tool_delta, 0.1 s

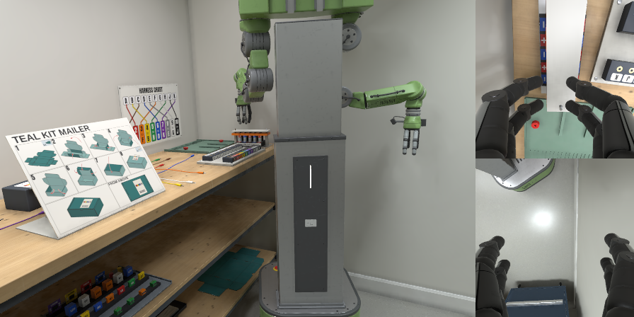R 761 334 1509, 0 100 0, 51 0 86, 126, tips 18 -74 147, 18 74 147, -18 74 147, -18 -74 147. L 28 224 1984, 1 100 0, -38 0 -93, 30, tips 18 22 147, 18 -23 147, -18 -23 147, -18 24 147. Base. Camera 370, -1 22 98, 100 5 0

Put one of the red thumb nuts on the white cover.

R500500500500500500500 L455487493500500500487t500491497i500512496m500512496r500488496 B500500500
